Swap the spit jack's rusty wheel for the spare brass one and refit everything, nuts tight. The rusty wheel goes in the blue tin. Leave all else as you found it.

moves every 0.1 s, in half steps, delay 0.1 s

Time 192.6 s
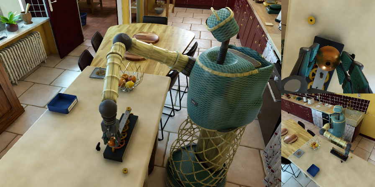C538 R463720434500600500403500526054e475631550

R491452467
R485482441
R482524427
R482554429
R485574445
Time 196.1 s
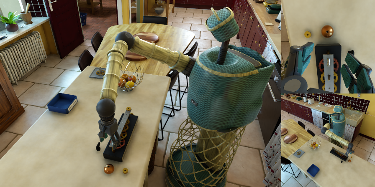C538 R462715432499600499425500566076e480622549

R527492602500574498500
R527494604502574498500
R529494602502572498500
R529494600502572498500
R527494602502574500500
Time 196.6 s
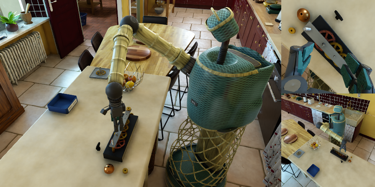C538 R470712460500600499485501599076e488608573

R527494602502574500500
R529492602500572498500
R529492602500572498500
R527494600502572498500
R526494596502570498500
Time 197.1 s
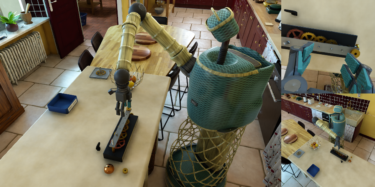C538 R478710488500600499552501585076e502597595

R521494580502558500500
R515496559502542500500
R509500529502522500500
hold
hold
